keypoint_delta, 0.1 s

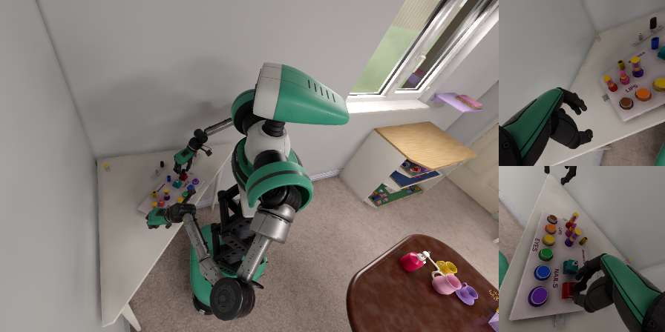R -144 948 824, 1 100 0, -73 1 -68, 23, tips 14 27 124, 24 64 126, 7 65 125, -10 41 57, -22 42 51. L -166 897 477, 0 100 0, 96 0 -27, 38, tips 15 -21 125, 24 -73 126, 6 -73 126, -10 -40 66, -21 -39 60. Base. Camera 1019, 16 70 70, 97 -23 0

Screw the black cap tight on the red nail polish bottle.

R498499501485501506518500493t501501500i500500500m500500500r500499506l501498506 L500500500504500498495500501t500500500i500500500m500500500r500500500l500500500 B500500500
